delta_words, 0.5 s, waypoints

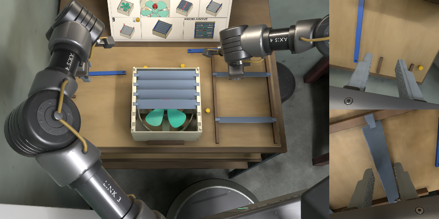R 255 986 463, 24 97 6, 0 -7 100, 32. L -214 848 395, 0 100 0, 1 0 -100, 37. Base. Camera 1045, 1 95 31, 100 -1 0

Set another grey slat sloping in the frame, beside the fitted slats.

R right 5 down 21 away 2 tipaway 0 L right 0 close 1 B500500500
